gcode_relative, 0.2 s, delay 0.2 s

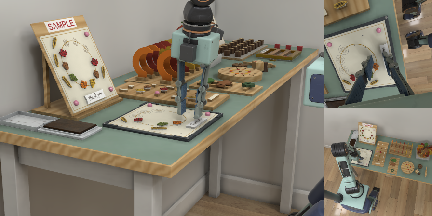R 376 92 44, 9 -9 -99, -100 -2 -9, 30. Base. Camera -104 1221 401, 42 -86 -28, -90 -45 2

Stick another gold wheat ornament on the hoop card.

G91 G1 X3.0 Y-10.6 Z10.1 A0.4 B0.0 C-5.6 S21.2
